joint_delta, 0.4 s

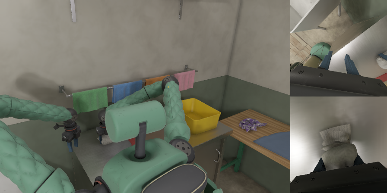R joints -63 139 47 109 102 -61 64, 751 -235 12, 0 0 -100, -12 -99 0, 60. L joints 133 28 -128 122 117 -60 106, 619 46 161, 0 0 -100, 52 -85 0, 40. Torso joints 642. Base. Camera -437 406 948, 70 -59 -40, -64 -77 3

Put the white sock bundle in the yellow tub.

R499499500500500501499490 B500500500
